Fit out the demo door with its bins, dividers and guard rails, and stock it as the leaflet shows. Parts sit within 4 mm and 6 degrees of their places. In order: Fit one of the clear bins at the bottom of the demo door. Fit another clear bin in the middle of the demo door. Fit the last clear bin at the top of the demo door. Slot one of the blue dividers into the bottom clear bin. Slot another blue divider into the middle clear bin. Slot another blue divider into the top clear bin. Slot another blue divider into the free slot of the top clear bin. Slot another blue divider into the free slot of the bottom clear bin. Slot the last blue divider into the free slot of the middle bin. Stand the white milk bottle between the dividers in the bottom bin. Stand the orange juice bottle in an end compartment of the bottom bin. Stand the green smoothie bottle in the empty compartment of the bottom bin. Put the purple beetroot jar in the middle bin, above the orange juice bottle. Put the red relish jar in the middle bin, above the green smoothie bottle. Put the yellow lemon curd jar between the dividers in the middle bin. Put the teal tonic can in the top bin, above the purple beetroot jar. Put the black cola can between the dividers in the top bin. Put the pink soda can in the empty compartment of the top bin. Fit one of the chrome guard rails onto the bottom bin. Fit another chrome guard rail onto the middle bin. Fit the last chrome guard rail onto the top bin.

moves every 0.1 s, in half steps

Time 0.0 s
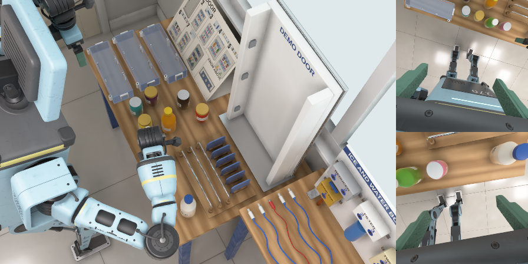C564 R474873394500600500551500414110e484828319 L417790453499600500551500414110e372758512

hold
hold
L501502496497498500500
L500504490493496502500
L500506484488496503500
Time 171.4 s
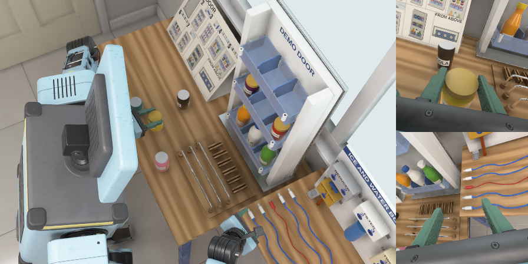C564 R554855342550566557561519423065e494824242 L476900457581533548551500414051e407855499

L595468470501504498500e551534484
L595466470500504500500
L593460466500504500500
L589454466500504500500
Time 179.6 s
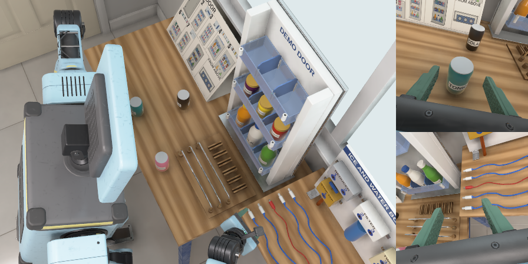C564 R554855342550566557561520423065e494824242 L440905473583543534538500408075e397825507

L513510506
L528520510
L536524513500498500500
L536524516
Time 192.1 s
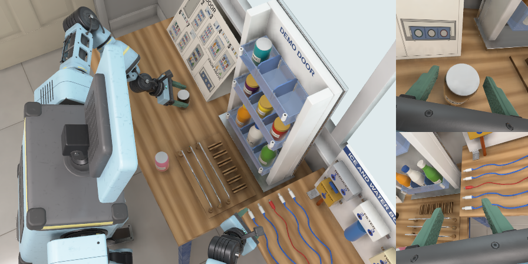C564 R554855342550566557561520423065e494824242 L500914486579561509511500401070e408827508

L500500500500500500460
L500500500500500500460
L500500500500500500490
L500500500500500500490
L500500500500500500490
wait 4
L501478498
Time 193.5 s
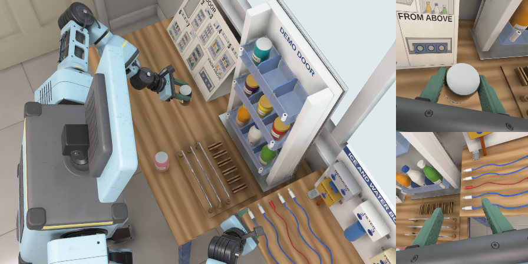C564 R554855342550566557561520423065e494824242 L502903485578561510513500401051e405821508

L533404465500496500500
L535406459500496500500
L535406456
L534408453498496499500
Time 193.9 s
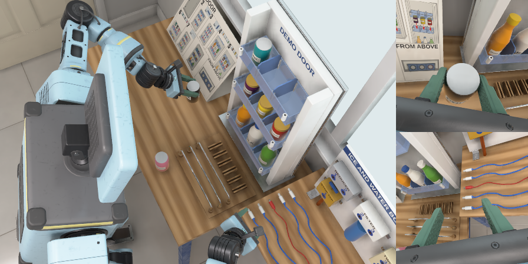C564 R554855342550566557561520423065e494824242 L511879475577562513517500401051e407820508

L534410453
L534410450500496500500e558508500
L535410449e570504499
L537410447501496498500e579502496
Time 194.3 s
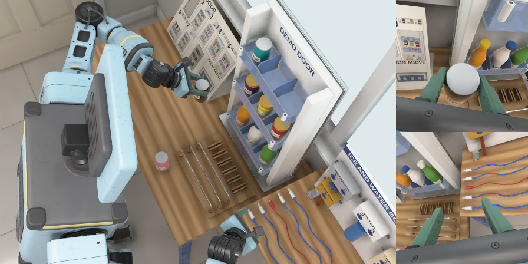C564 R554855342550566557561519423065e494824242 L518859464577562515519500402051e419821508

L534412448
L534412448500496500500
L532412446
L532412446498496499500
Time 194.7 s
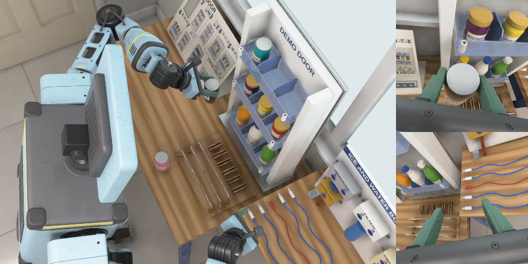C564 R554855342550566557561519423065e494824242 L526839452577562518522501402051e439820505

L532410446e590464464
L534410448501498498500e586456459
L534410448501496498500e581450452
L533412449500496500500
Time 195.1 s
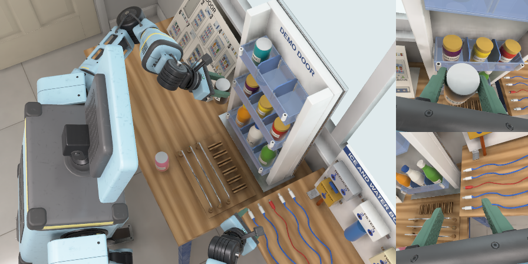C564 R554855342550566557561520423065e494824242 L533819441576561520524501403051e459811495

L533408449
L533412455500496500500
L534406458e549440442
L537404463500496497500e529424447
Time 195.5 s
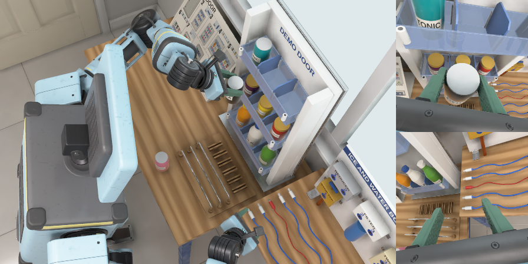C564 R554855342550566557561520423065e494824242 L541799430576562522527501404051e472799482

L538404471e518422448
L537404486500496500500e516436451
L538416500500496500500e510450455
L537436509
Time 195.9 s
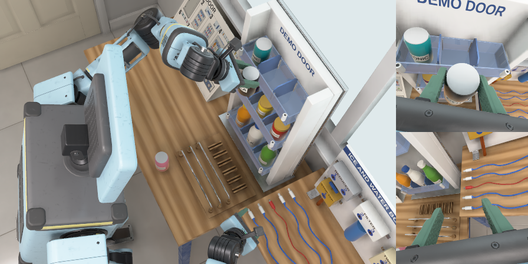C564 R554855341550566557561520423065e494824242 L549778426575562524530501405051e475784471

L528460512
L515480510
hold
hold
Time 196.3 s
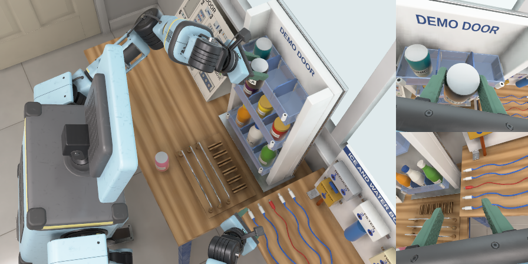C564 R554855342550566557561520423065e494824242 L553773428575561524530501405051e476782469

L518500509
L536500519
L549500526
L553500527
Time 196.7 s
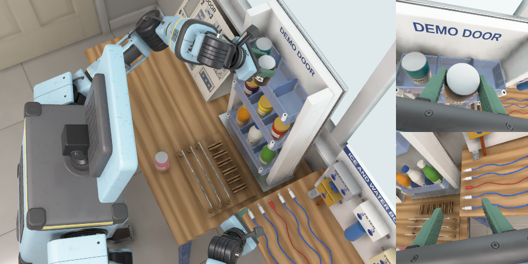C564 R554855342550566557561520423065e494824242 L560773432575562524530501405051e477782467

L551504525
L545510523
L532520518
L520532511
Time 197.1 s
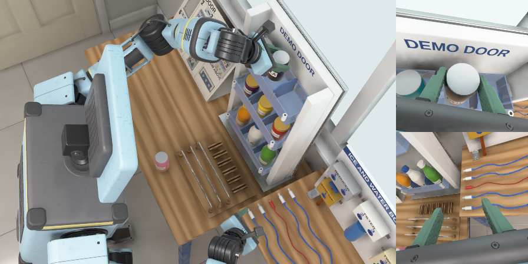C564 R554855341550566557561520423065e494824242 L570776436575562524530501405051e480784465

L508542506501498498500e500522516
L502548501501496498500e499524517
L500546500500496500500e499520514
L500538500
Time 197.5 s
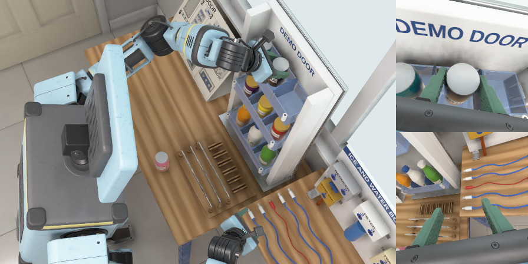C564 R554855342550566557561520423065e494824242 L571786437575561526532501405051e480789469

L500524500
L500510500500498500510
L498500499500498500508
L498502499
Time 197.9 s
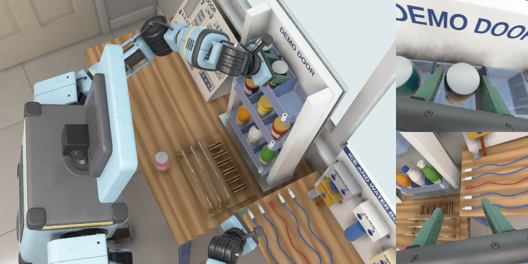C564 R554855342550566557561520423065e494824242 L571789437575561527533501406059e480791469

hold
hold
hold
R481512518501496498510 L482484494
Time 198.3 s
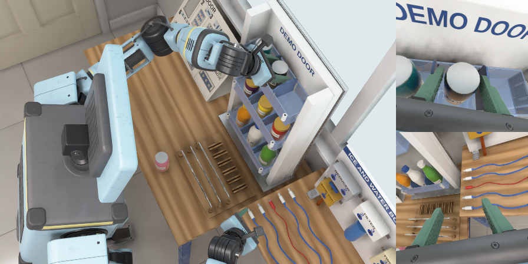C564 R554855342550566557561520423065e494824242 L571789437575561527533501406059e480791470

R460524535501490496500 L463470486
R440534550501484493500 L451462482498500499500
R427542560501482493500 L445460482496500502500
R423546564501482493500 L438470492489502504500
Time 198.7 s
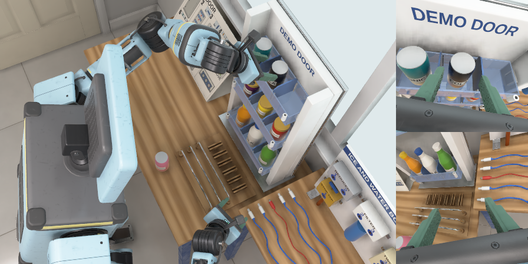C564 R540864354546563563571516432075e496830245 L559780433574562525533499406059e478787470

R425546563500480490500 L431480504482502504500e471492533
R423546564500480490500 L418494519476504504500
R423546564502480491500e515548540 L407504531473504505500
R423546564503480492500e512550543 L405514540472504506500
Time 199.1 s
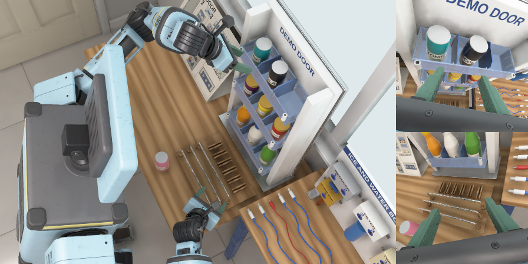C564 R523874368540560570582511444075e499840253 L540780438573567512531483406059e469789481

R422548563503480492500e508556545 L407522544471504508500
R423548562503480492500 L410528546471504508500
R423546562505480491500 L412530547471506508500
R423548562505480491500 L415532550469506506500
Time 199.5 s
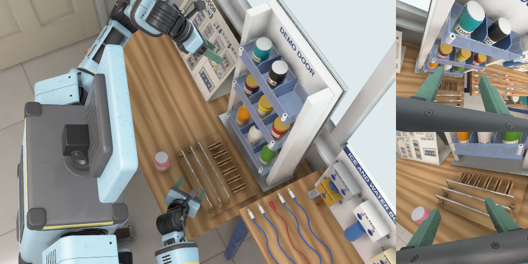C564 R508884380533556576589508456075e500854263 L523785447570571496529467410059e454798496

R425548563505480491500 L416534551469504506500
R423550562505480491500e488556554 L418536552469504506500
R424550560506480492500 L419538554468504508500
R423550562506480492500 L421540555468504508500
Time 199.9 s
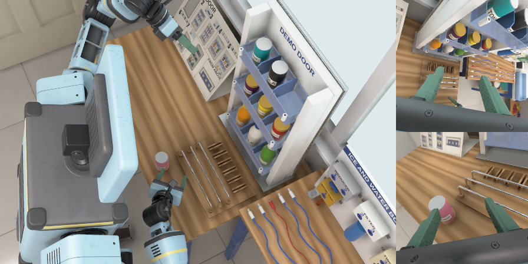C564 R492895394524551583595503470075e497867275 L505792459566571477529448420059e428809507

R427548560506480492500 L422542553468506505500
R439542551505484494500 L425542553465506505500
R455532538504488495500 L428540553465504505500e341492471
R475518519 L441536545471502505500e382496468
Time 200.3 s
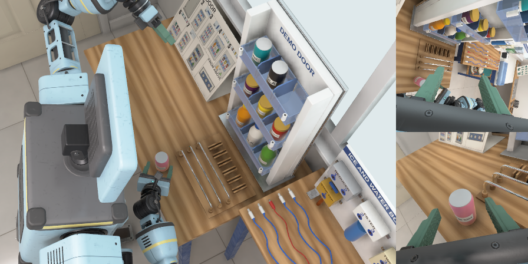C564 R478905406516547587598499483075e491877285 L486803472562564455529428437059e391810505

R493506505500498500500 L457528535478502503500e426502474
L478516518
hold
L500502500499500502500
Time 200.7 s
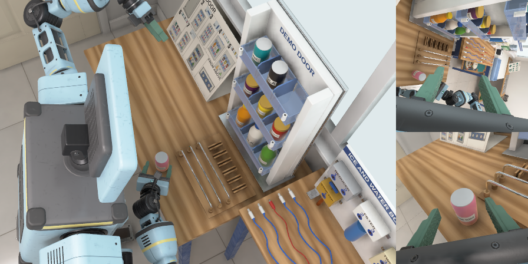C564 R477905407515547587599499483075e491877286 L482805475561561450529424442059e381810502

hold
L500500500
R500500503
R503508515
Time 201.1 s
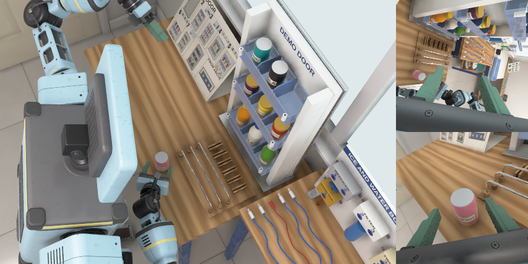C564 R478905407515547587599499483075e491877286 L482805475561561450529423443059e381810502

R506518528
R507524536e503506535
R507526539
R506524538
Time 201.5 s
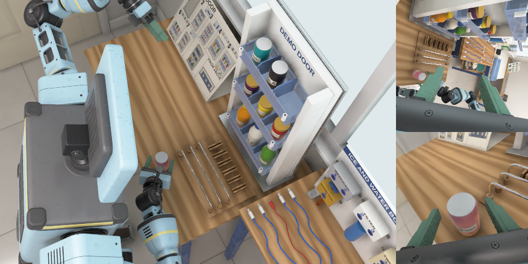C564 R479911415515547587599499483075e491878294 L482805476561561450529423443059e381810502

R505520532
R504512518
hold
hold
R500500500500500500460
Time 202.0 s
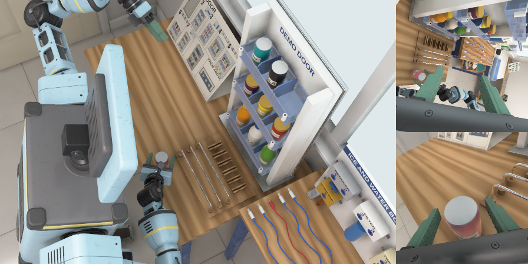C564 R480913418515547587599499483075e490880298 L482805475561561450529423443059e381810502

R500500500500500500460
R500500500500500500460
R500500500500500500460
R500500500500500500490
R500500500500500500490
R500500500500500500490
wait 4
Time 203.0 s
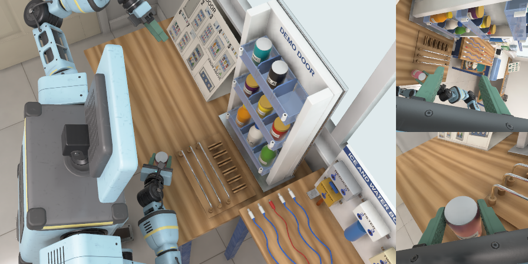C564 R480913418515547587599499483052e490880298 L482805475561561450529423443059e381810502

R500478500
R504454498500502500500
R515428497500504500500
R528410494500508500500e540462504
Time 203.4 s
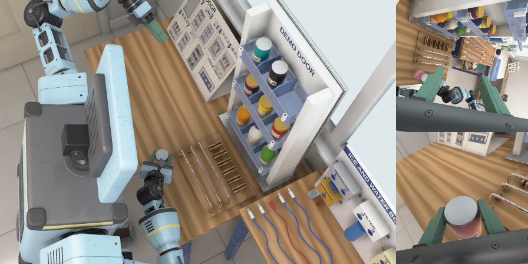C564 R481904418517547587598499482052e493876298 L482805475561561450529423443059e381810502

R539402493500510500500e545452505
R545400492500510500500e543450504
R549402490500510500500e542450502
R550406489500512500500e539448503
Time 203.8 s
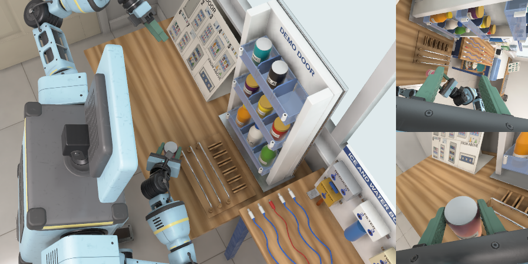C564 R491882416523547585597499474052e503866298 L482806476561561450529423443059e381810502

R554404489501514498500e537444501
R554406489500512500500e534442502
R556408488500512500500e531442499
R558408488500514500500e528440500
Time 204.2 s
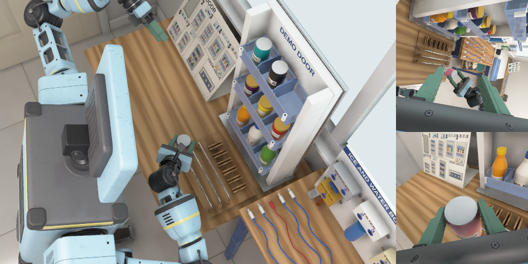C564 R503861413532547582594499465052e511853299 L482805476561561450529423443059e381810502

R558408488500514500500e527436501
R558408488501514498500e526436500
R559410490501514498500e520438501
R561408490500514500500e517438501
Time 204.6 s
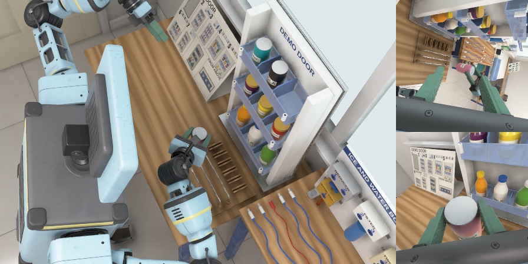C564 R516840411541546579589498455052e516838299 L482805475561561450529423443059e381810502

R560408489500514500500e514438501
R560412489500514500500e512440502
R561408490501514498500e509438505
R563408488501516498500e505440507
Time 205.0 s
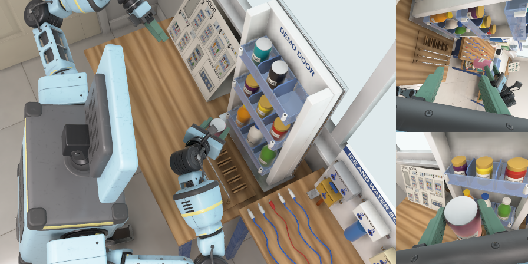C564 R529820408549546574584499446052e519825299 L482805475561561450529423443059e381810502

R563410488500516500500e503440510
R563410491500516500500e502440514
R565412492500516500500e499442517
R561412494500516500500e495442522
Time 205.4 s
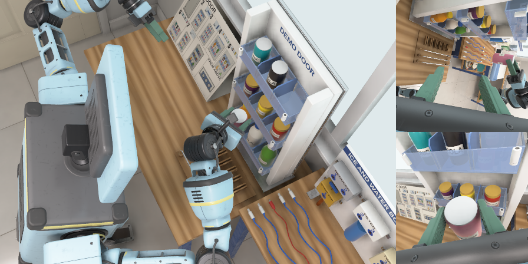C564 R542802406556546568578499437052e519811302 L482806475561561450529424443059e381810502

R561410494501518498500e493440525
R562412498501518498500e490438533
R559412503500516500500
R552416508500516500500
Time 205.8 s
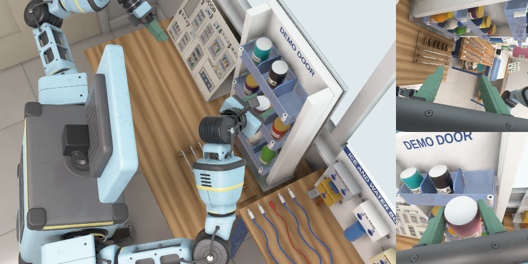C564 R557780405565546560568499427052e517797310 L482805475561561450529423443059e381810502

R543438514
R530460514501504498500
R517482508
hold
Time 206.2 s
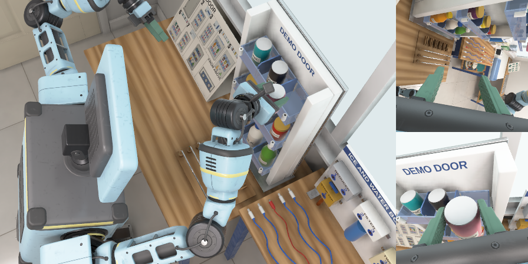C564 R564770407568546557564499423052e514791317 L482805476561561450529423443059e381810502

R500500500
hold
R503500502
R518500509
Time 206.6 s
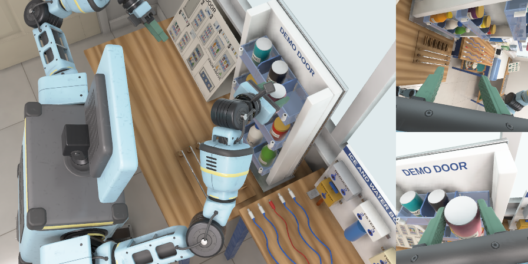C564 R565770408568546557564499423052e514791317 L482805475561561450529423443059e381810502

R536500519
R547500524
R552500528
R550504527
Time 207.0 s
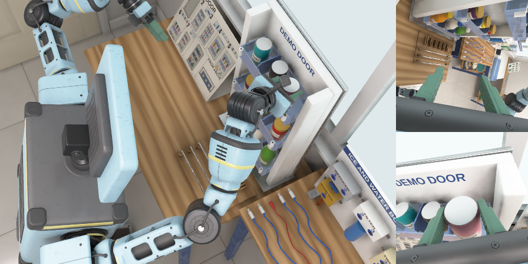C564 R576770413568546557564500424052e511789325 L482805476561561450529424443059e381810502

R545510523
R532522515
R518534509
R509544505
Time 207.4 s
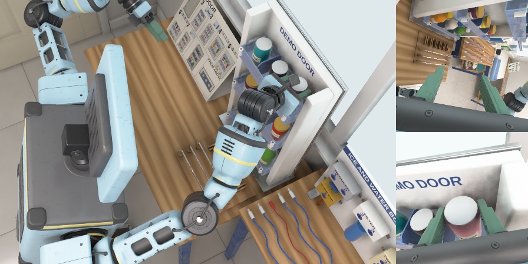C564 R582776416568546557564499423052e510791330 L482805476561561450529423443059e381810502

R503546500501498498500e519530476
R501544498
R498536499
R499522502
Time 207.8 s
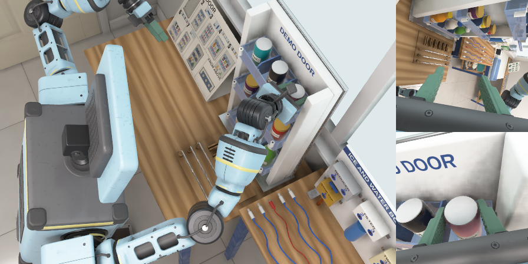C564 R582785416568545558565499424052e513797326 L482805475561561450529423443059e381810502

R499510502499500502510
R500500500500500500508
R500500500500500500500
hold
hold
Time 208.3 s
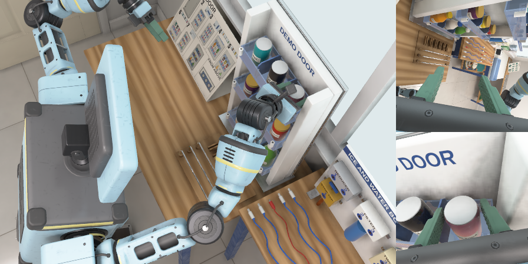C564 R582785416568545558565499424060e513798326 L482805475561561450529423443059e381810502

hold
R483488486
R465476470
R457470458500498500500
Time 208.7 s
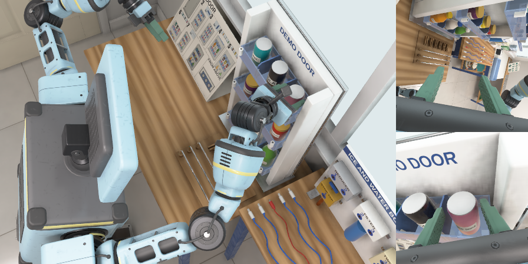C564 R577782412568545558565499424060e514798322 L482805476561561450529423443059e381810502

R452472457498496499500
R447486458495490496500
R443506462491484495500e510508439
R437534460488478493500
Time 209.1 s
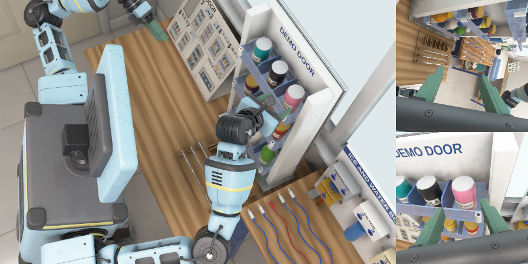C564 R564781403564545562571493430060e517798310 L482805476561561450529423443059e381810502

R430556460488474493500
R430574463486472492500
R432582469487472490500
R437590476487472490500
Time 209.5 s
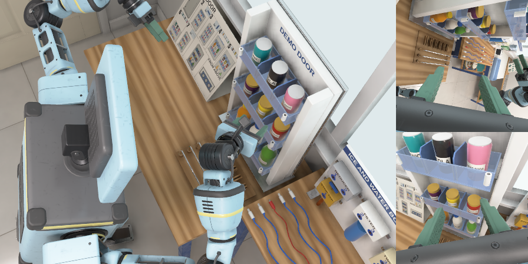C564 R549797396555547569583481447060e519809294 L482805475561561450529423443059e381810502

R441594481485474490500
R446598485485476490500e493546454
R449600487486476489500e492546455
R452600487486476489500
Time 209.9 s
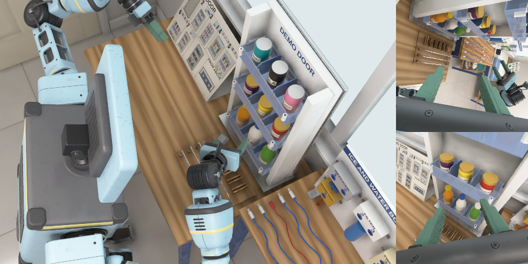C564 R538816393547550573588470464060e517820284 L482805476561561450529423443059e381810502

R455602490486476489500
R457600494487476487500
R457602496484478488464
R458604498486480486500
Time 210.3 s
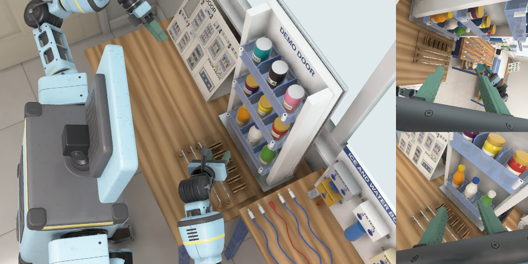C564 R527842391538555574589457486044e515831278 L482805475561561450529423443059e381810502

R460604499487480487500e486542486
R464604500486480486500
R466602501486480486500
R466606504486480486500
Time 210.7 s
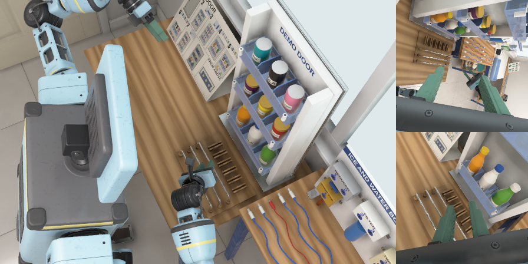C564 R519865391533559573585447505024e511841276 L482805475561561450529423443059e381810502

R468604505487480484500
R468604508487482484500
R470604509486482486500e488538516
R471604510486482486500e489534520
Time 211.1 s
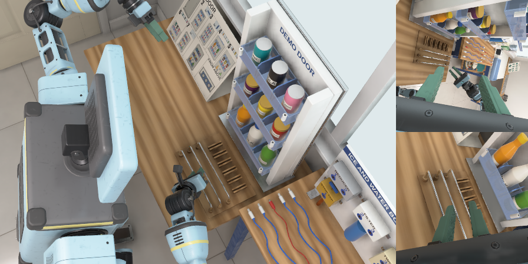C564 R512889393529564571576440523024e508851279 L482805475561561450529423443059e381810502

R473602512488482486500e487536520
R474588510489484488500
R481564508492488491500
R489536504
